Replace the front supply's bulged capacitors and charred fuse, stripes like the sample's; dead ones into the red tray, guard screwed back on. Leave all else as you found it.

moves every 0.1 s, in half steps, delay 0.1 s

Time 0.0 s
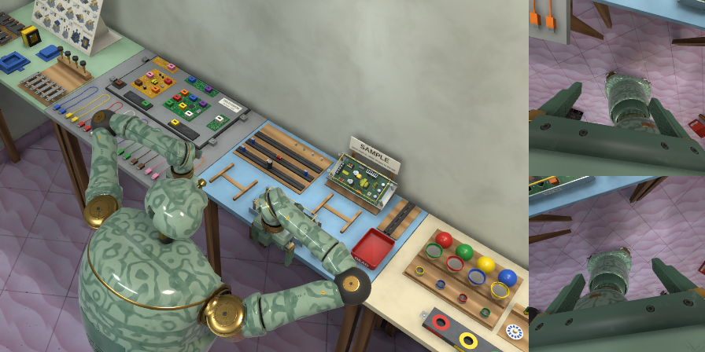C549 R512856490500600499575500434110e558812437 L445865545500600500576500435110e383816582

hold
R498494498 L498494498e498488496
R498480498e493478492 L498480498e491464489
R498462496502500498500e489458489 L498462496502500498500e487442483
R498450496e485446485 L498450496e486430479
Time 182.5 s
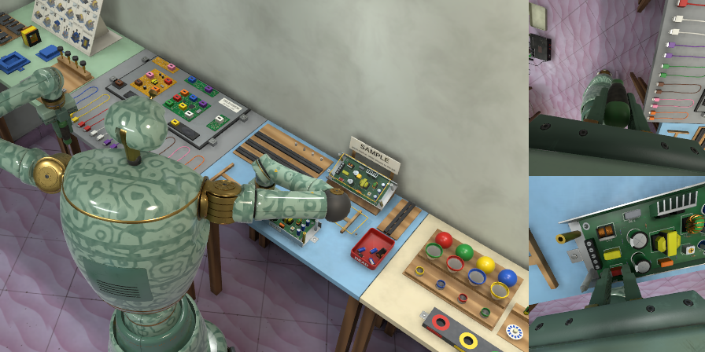C549 R508895558501600499576498435019e555821507 L343840595500600500576500565029e286802554

R500512500
R500514500
hold
hold
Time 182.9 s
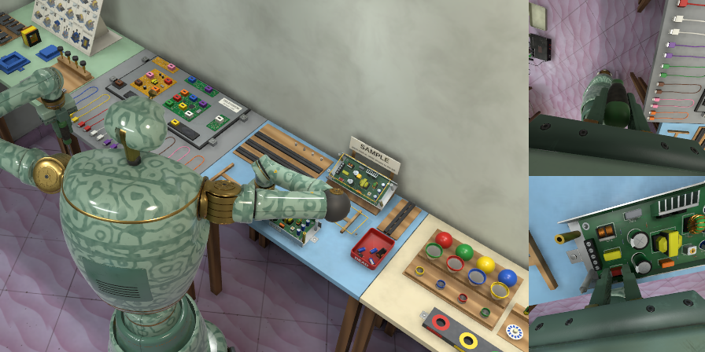C549 R508896558502600499576498435019e555821508 L343840595500600500576500565029e286802554

R502520500
R502526500
R502524500
hold
R500512500
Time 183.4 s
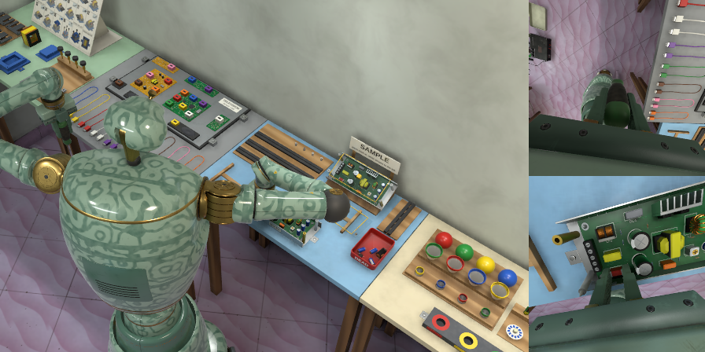C549 R508897558501600500576499435019e555822508 L343840595500600500576500565029e286802554

R500506500
R500504500
hold
hold
R500502500
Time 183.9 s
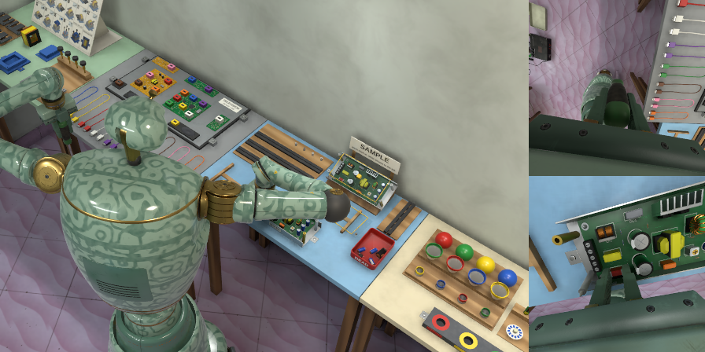C549 R508897558501600499576499435019e555822508 L343840595500600500576500565029e286802554

R500500500
hold
R500498500500500500510
R500498500500500500507
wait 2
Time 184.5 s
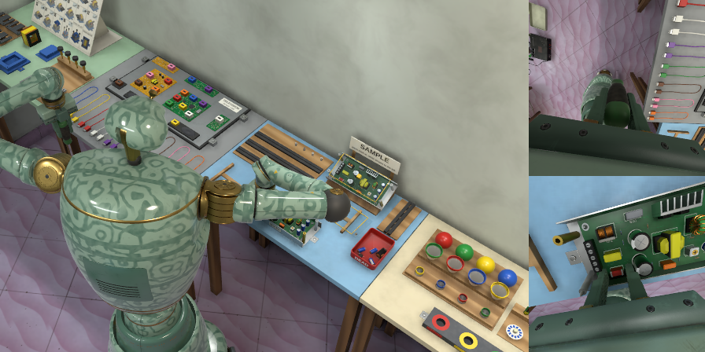C549 R508897558501600499576499435026e555822508 L343840595500600500576500565029e286802554

hold
R500488498
R500474498
R500462500
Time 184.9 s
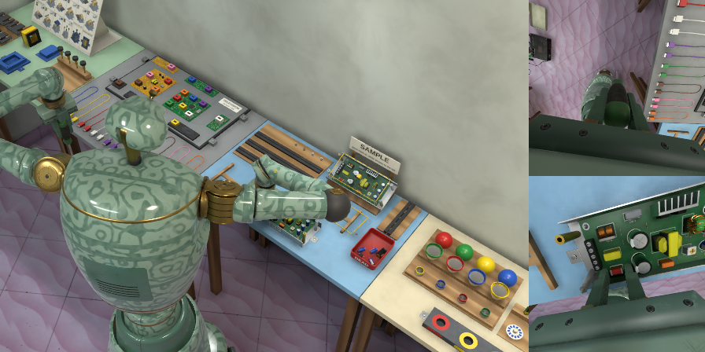C549 R508895558501600499576499435026e555821507 L343840595500600500576500565029e286802554

R504456500
R518448501
R538444503
R571464507500502500500
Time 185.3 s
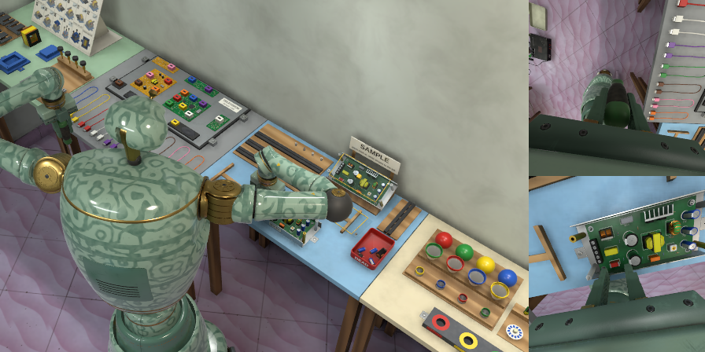C549 R511884558501600500576499435026e555818505 L343840595500600500576500565029e286802554

R597488511
R605498513500502500500
R607500512500502500503
R609500512502502500500
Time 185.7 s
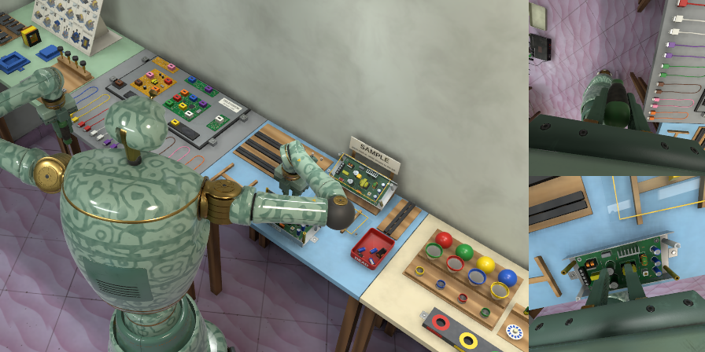C549 R531881561501600499575499434026e555814495 L343840595500600500576500565029e286802554

R609500512502502500500
R607500512500502500500
R605502513
R591518512500502498500
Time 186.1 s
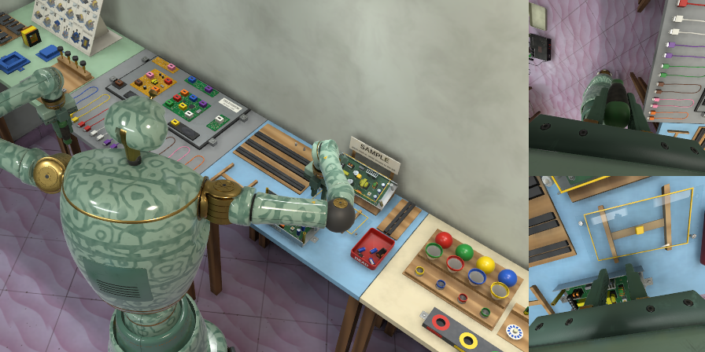C549 R556881563499600500574500433029e555813492 L343840595500600500576500565029e286802554

R571534509
R542544505500502498500
R514544501
R502528502
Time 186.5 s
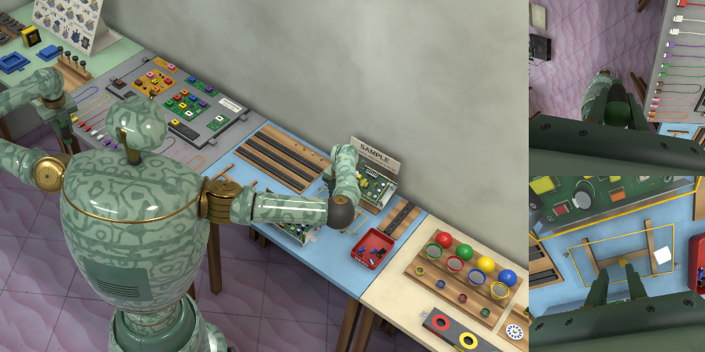C549 R569889565500600499574500432029e555815496 L343840595500600500576500565029e286802554

R500510500
hold
hold
R506508494
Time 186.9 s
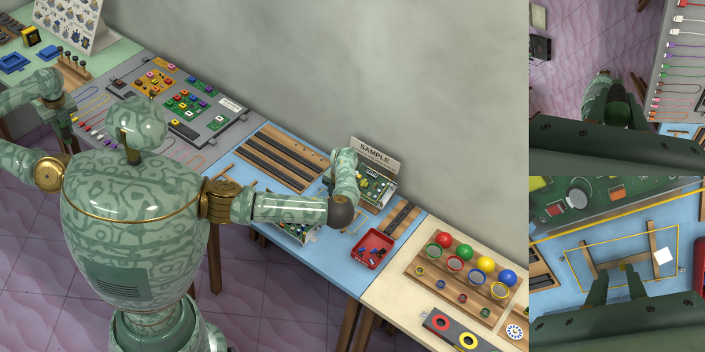C549 R569891565500600500574500432029e555815497 L343840595500600500576500565029e286802554

R511516487
R509518487
R505518492
R504518496
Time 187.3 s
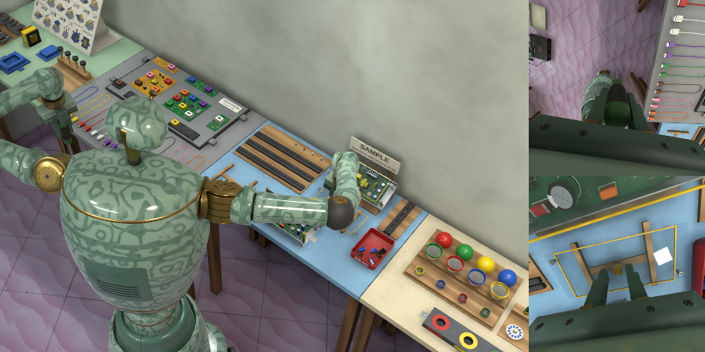C549 R570895563500600500574499432029e555816496 L343840595500600500576500565029e286802554

R500516500
R500510500
hold
hold
